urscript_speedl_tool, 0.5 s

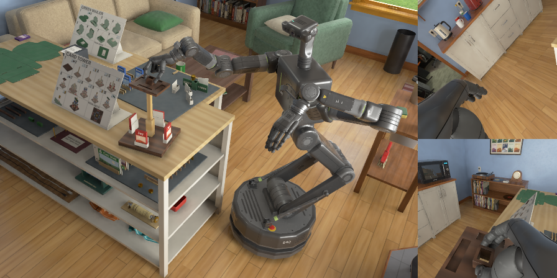R -203 845 1540, -32 79 -53, -92 -13 37, 27, tips 15 25 124, 24 67 126, 6 68 125, -10 43 56, -22 42 51. L 332 891 1185, 0 100 0, 76 0 65, 96, tips 15 12 123, 21 -106 124, 4 -106 125, -13 -107 122, -28 -104 102. Base. Camera 1183, 4 60 80, 100 -7 0

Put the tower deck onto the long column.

speedl(in_tool([-0.025, -0.006, 0.029, 0.00, 0.04, -0.03]), a=5) # right
rq_move(222) # right
set_thumb([0.000, 0.000, 0.000]) # right
set_index([0.000, 0.000, 0.000]) # right
set_middle([0.000, 0.000, 0.000]) # right
set_ring([0.000, 0.000, 0.000]) # right
set_little([0.000, 0.000, 0.000]) # right
speedl(in_tool([0.000, 0.000, 0.000, 0.00, 0.00, 0.00]), a=5) # left
rq_move(0) # left
set_thumb([0.000, 0.000, 0.000]) # left
set_index([0.000, 0.000, 0.000]) # left
set_middle([0.000, 0.000, 0.000]) # left
set_ring([0.000, 0.000, 0.000]) # left
set_little([0.000, 0.000, 0.000]) # left
set_base([0.000, 0.000, 0.000])
